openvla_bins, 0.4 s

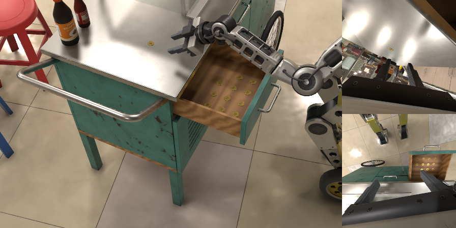R 368 -476 1536, 6 60 79, -27 78 -57, 110. L 9 -228 1628, -71 14 69, -20 90 -38, 44. Camera 2040, -7 -61 -79

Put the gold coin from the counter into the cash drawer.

128 128 128 128 128 128 255 80 93 154 94 134 142 101
